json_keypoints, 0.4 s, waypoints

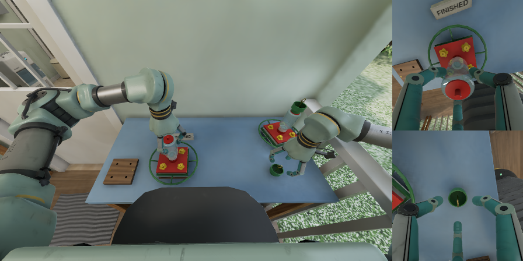R 361 -368 94, 0 0 -100, -63 78 0, 65, tips 0 -40 147, 35 20 147, -35 20 147. L 403 97 184, -1 0 -100, 26 -96 0, 50, tips 0 33 146, 28 -16 146, -28 -16 146. Base. Camera 104 -2 599, 66 -1 -75, -1 -100 0
{"right": {"points": [361.6, -368.0, 213.6, 388.0, -400.8, 93.5, 334.9, -334.6, 93.8], "thumb": [0.0, -40.3, 146.8], "index": [34.9, 20.4, 146.6], "middle": [-35.1, 20.4, 146.7]}, "left": {"points": [403.9, 96.8, 303.9, 412.0, 63.3, 183.7, 393.6, 130.8, 184.0], "thumb": [0.0, 33.1, 146.3], "index": [28.4, -16.5, 146.1], "middle": [-28.5, -16.5, 146.1]}, "base": [0.0, 0.0, 0.000]}

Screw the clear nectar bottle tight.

{"right": {"points": [361.4, -367.8, 213.6, 387.9, -400.7, 93.5, 334.8, -334.4, 93.7], "thumb": [0.0, -40.7, 146.9], "index": [35.2, 20.1, 146.6], "middle": [-35.4, 20.6, 146.7]}, "left": {"points": [403.3, 96.2, 303.3, 393.0, 62.6, 183.3, 413.0, 130.3, 183.4], "thumb": [0.0, 35.3, 146.3], "index": [29.4, -17.5, 146.1], "middle": [-29.6, -17.5, 146.1]}, "base": [0.1, 0.0, 0.000]}
